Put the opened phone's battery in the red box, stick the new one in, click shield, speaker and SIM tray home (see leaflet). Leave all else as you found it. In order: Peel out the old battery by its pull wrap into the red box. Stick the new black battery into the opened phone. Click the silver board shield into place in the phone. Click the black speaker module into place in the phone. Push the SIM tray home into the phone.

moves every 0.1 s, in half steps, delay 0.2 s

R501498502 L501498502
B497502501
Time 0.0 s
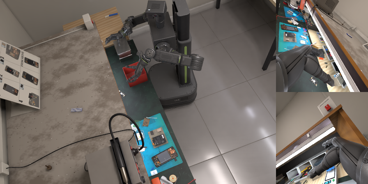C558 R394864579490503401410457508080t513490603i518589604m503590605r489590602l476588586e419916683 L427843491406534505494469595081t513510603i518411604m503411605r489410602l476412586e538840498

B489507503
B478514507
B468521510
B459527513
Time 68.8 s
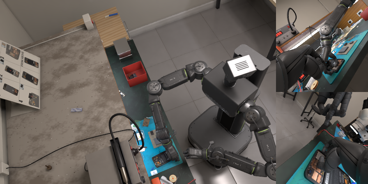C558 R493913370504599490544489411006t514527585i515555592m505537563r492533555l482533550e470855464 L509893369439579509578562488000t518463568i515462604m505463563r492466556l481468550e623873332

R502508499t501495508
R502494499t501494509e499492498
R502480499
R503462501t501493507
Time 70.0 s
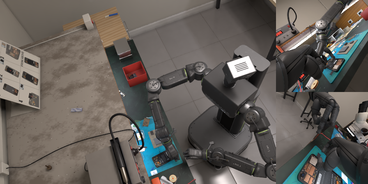C558 R493905369504599491545490411010t514524591i515555592m505537563r492533555l482533550e470850465 L509893368439579510578562488000t518463568i515462604m505463563r492466556l481468550e623873332

R499504506504526499500t500503499i500496498m500500498r500501498l500500499
R499506506506534501500t500502500i500498500m500500499r500501500l501500500e501464497
R498508508506540501500t500501500i500498500
R498506508506540501500i500500501m500500501r500500501e505458489
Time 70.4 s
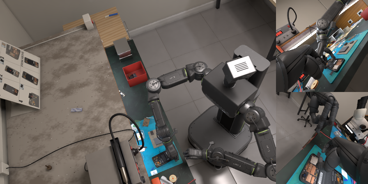C558 R493906369504600492535491407006t514525590i515552591m505537562r492534554l482533550e470848465 L509893368439579510578562488000t518463568i515462604m505463563r492466556l481468550e623873332

R498508508506540501500i500499500
R500508507506540501500t501503499i501496499m500500499r500500498l500500498
R497508507508542502500t500501500i500501500m500500501r500499500l499500500
R497508507507542500500i500501500
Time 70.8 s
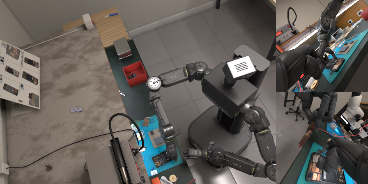C558 R493907371501600495512495401005t514526590i515551592m505536562r492534555l483533550e470841464 L509894368439579510578562488000t518463568i515462604m505463563r492466556l481468550e623873332

R497508507506538501500m500500501r500500501l500500501
R499510506504534502500
R501512504503522501500
R501510502503512501500
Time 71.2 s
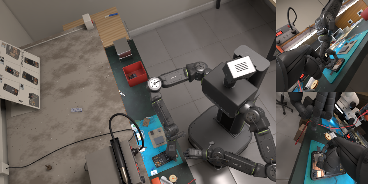C558 R492909371500600499489499401004t514527590i515552591m505536563r492534555l482533550e471841463 L509893368439579510578562488000t518463568i515462604m505463563r492466556l481468550e623873332

R499506503
R499502503500502500500
hold
hold
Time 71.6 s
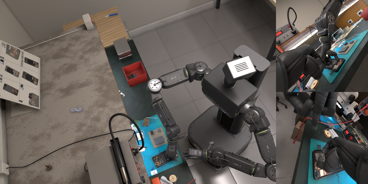C558 R492910372500600500481500402004t514527590i515552591m505536562r492534555l482533550e471842462 L509893368439579510578562488000t518463568i515462604m505463563r492466556l481468550e623873332

hold
R501500502496506501500
R501502502492514503500
R499504503489518502500
R499504503489518502500
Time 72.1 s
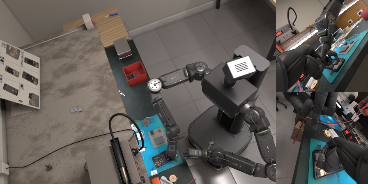C558 R492911372500600500480500402004t514527590i515552591m505536562r492534555l482533550e471842462 L509893368439579510578562488000t518463568i515462604m505463563r492466556l481468550e623873332

R499504503492514503500
R501506502
hold
R501504502
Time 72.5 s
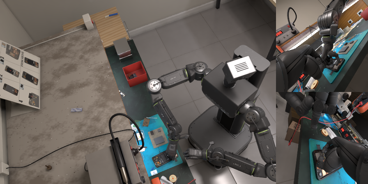C558 R492911372498600494470494405004t514527590i515552591m505536562r492534555l482533550e470846463 L509893368439579510578562488000t518463568i515462604m505463563r492466556l481468550e623873332

R502502503500504500500
R501502502500508500500t500500501
R501502502500510500500e501502494
R501502502500512500500e502500492
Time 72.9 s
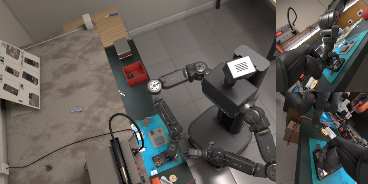C558 R492912372497600494469493405004t514527590i515552591m505536562r492534555l482533550e470847463 L509893368439579510578562488000t518463568i515462604m505463563r492466556l481468550e623873332

R501502502500512500500t501500501
R501502502500512500500i499501501
Rt501499501
R501502502500504500500
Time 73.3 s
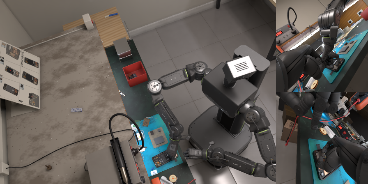C558 R492912372497600494462493408004t514527590i515552591m505536562r492534555l482533550e471846461 L509893368439579510578562488000t518463568i515462604m505463563r492466556l481468550e623873332

hold
hold
R501508502t501499501
R501512502
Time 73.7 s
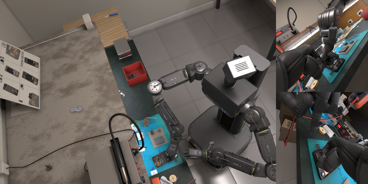C558 R492912372497600494459493409004t514527590i515552592m505536562r492534555l482533550e471847461 L509893368439579510578562488000t518463568i515462604m505463563r492466556l481468550e623873332

R501518502
R499524503
R499528503
R499532503t501498502
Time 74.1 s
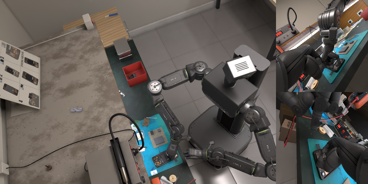C558 R492912372497600493459493409004t514527590i515552591m505536562r492534555l482533550e471847461 L509893368439579509578562488000t518463568i515462604m505463563r492466556l481468550e623873332

Rt500502500i500498500m500500499r500500499l500500499
Rt501503501i501497500m500500497r500500497l500500498
R501518502
R501506502i500497501m500500497l501500498
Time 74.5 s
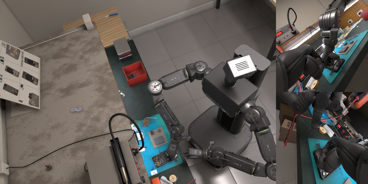C558 R492913372497600493459492409004t514527588i515552590m505536562r492534555l482533550e471848461 L510893368439579509578562488000t518463568i515462604m505463563r492466556l481468550e623873332

R501492502m500500497r500500498l501500498
R501476502
R501460502m500500497r500500498l500500498e499470503
R501450502t499497502i499503502m500500505r500500504l500500503
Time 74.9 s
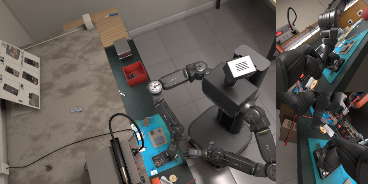C558 R492913372497600494459493409002t514529588i515550590m505537558r492534552l483533547e471848461 L509894368439579510578562488000t518463568i515462604m505463563r492466556l481468550e623873332

R501462504t499497501
Rr499501503l500500503
R499492503t500499500r500500502
Rr500500501l500500501
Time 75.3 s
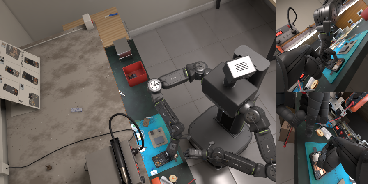C558 R492906372497600494459493409003t515528590i515551592m506536561r492534554l482533549e471843462 L509893368439579510578562488000t518463568i515462604m505463563r492466556l481468550e623873332

R501498502
R499500503500502500500t500498500i500502500
R493498512500506500500t499492500i499508499
R483498521500512500500
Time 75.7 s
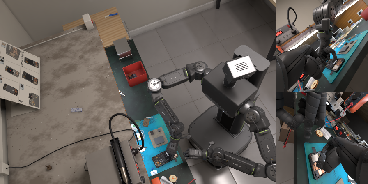C558 R492905372497600494459493409005t514527590i515552592m506536562r492534556l482533550e471843462 L509893368439579510578562488000t518463568i515462604m505463563r492466556l481468550e623873332

R467496541501522497500i499505500
R453494555501532497500t500498500
R441494570502540496500e485492558
R435492576503544498500e489492555
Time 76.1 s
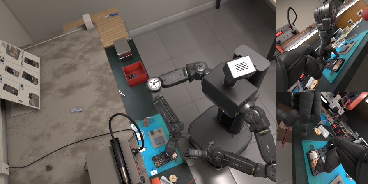C558 R489905375497600494453494412015t514520590i514559591m506537562r492534556l482533550e470843464 L509893368439579510578562488000t518463568i515462604m505463563r492466556l481468550e623873332

R434492577503546498500e489490560
R434494577503546498500e493494555
R432494579503546498500
R432494579503546498500e496484555
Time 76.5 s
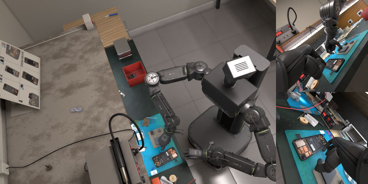C558 R479904387498600496433495426016t514519590i514560592m506537562r492534556l482533550e468842475 L509893368439579510578562488000t518463568i515462604m505463563r492466556l481468550e623873332

R432492579503546498500e500468548
R435494576503544498500e504458538
R443500569503540498500e505468533
R452506558503534498500
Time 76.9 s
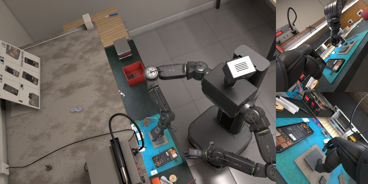C558 R467903400499600498415498447016t514519590i514560592m506537562r492534556l482533550e467839485 L509893368439579510578562488000t518463568i515462604m505463563r492466556l481468550e623873332

R468510538503522498500
R483512521503512501500
R494510509
R501506504501502502500
